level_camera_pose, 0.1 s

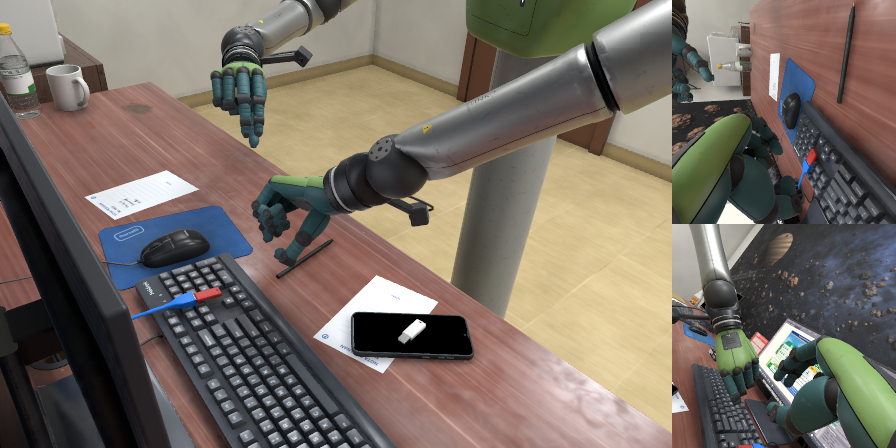R -109 339 729, 9 69 -72, 7 -73 -68, 25, tips 15 27 124, 24 67 126, 6 67 126, -10 40 66, -21 39 59. L -76 444 584, -62 72 -32, 44 -2 -90, 16, tips 17 -25 106, 17 -68 107, 6 -44 74, -10 -40 66, -22 -40 59. Camera 558, 2 56 83, 100 -4 0
R473585432509569428507427432025t500500500i500500500m500500500r500500500l500500500 L481611396438572468544498410016t500500500i500500500m500500500r500500500l500500500

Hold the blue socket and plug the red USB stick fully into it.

Rr500499499 L482611396439572468544498410016
